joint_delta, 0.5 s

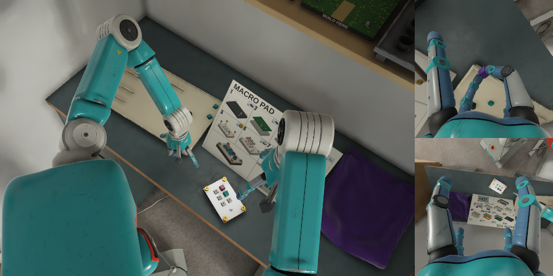R joints 122 17 -60 52 109 -115 -21, 418 35 559, 0 0 -100, -1 100 0, 126, tips 0 -73 123, 72 0 123, 0 72 123, -72 0 123. L joints 71 86 -113 126 -114 47 -85, 289 398 79, 0 0 -100, -84 -55 0, 10, tips 0 12 123, 84 0 118, 0 -11 123, -84 0 118. Torso joints 477. Base. Camera 193 -184 1245, 15 46 -88, 97 -25 4

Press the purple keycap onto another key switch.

R503499500494500498497500 L563256562394582571501490t500489494i500500500m500516491r499500499 T497 B500500500
